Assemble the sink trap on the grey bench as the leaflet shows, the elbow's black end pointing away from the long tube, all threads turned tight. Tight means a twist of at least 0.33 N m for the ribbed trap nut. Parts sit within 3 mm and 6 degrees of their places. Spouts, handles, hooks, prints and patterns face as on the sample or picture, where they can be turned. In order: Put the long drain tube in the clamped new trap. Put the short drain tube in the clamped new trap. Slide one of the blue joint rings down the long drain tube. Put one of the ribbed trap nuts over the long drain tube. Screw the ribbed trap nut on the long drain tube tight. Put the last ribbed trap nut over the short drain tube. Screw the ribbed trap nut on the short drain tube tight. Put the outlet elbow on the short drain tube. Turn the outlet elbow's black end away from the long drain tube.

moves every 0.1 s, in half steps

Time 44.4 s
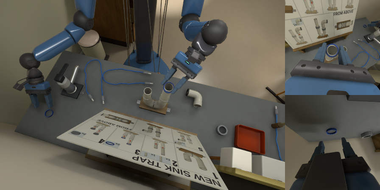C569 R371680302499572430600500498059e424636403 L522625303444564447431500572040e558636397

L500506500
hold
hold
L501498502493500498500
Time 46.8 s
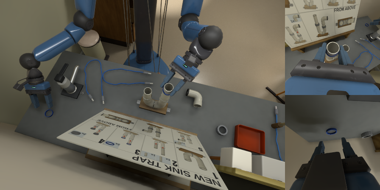C569 R371680302499572430600500498059e424636403 L522631303445564446431501572040e558638401

hold
hold
R501506496 L500514500
R501516489 L500528500
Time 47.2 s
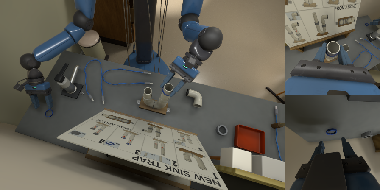C569 R371681301499572430600500498059e424636403 L522633303445564447431500572040e558638401

R501526483 L501542502
R499532477 L500552500
R500532479 L500552500
R499526484 L499546503
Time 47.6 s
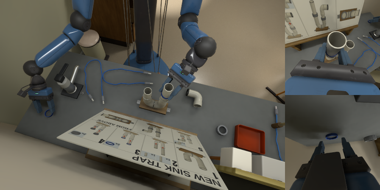C569 R371688297499572430600500498059e422634399 L522644303445564447431500572040e559640406

R500520487 L501534502
R501514489 L501524502
R501508496 L500512500
hold
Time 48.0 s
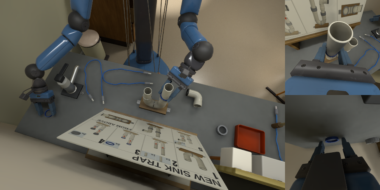C569 R371691295499572430600500498059e421632397 L522648303445564447431500572040e559641408

hold
R500500500500500500481 L498498501500500500515
hold
L500500500
hold
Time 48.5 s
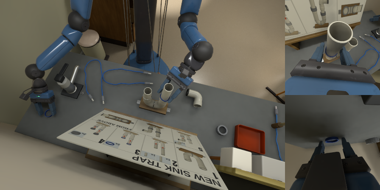C569 R371691295499572430600500498053e421632397 L522648303445564447431500572055e559641408

hold
hold
R500498500
R500492500
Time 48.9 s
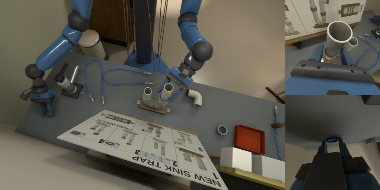C569 R371691295499572430600500498040e420632397 L522648303445564447431500572055e559641408

R500482500
R500472500
R501466502
R501472502
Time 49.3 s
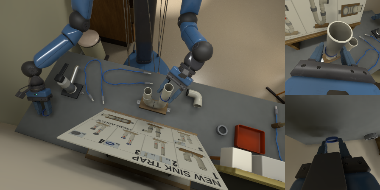C569 R371685295499572430600500498040e421633398 L522648303445564447431500572055e559641408

R500480500
hold
R500496500
hold
